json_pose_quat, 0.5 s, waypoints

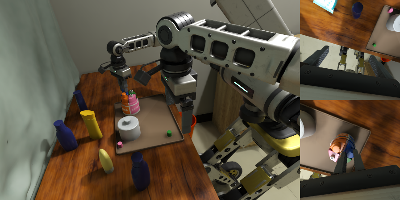R 508 -333 129, 1 0 -100, 50 -86 0, 19. L 384 116 282, 0 0 -100, 0 -100 0, 110. Base. Camera 505 464 585, -12 -81 -57, -97 22 -11
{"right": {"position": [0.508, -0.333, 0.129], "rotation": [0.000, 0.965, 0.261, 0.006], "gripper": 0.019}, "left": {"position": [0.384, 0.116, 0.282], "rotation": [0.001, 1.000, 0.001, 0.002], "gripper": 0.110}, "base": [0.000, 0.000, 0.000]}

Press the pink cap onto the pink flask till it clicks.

{"right": {"rotation": [-0.005, 0.965, 0.261, -0.005], "gripper": 0.034}, "left": {"position": [0.387, 0.115, 0.282], "rotation": [0.000, 1.000, 0.000, 0.000]}}
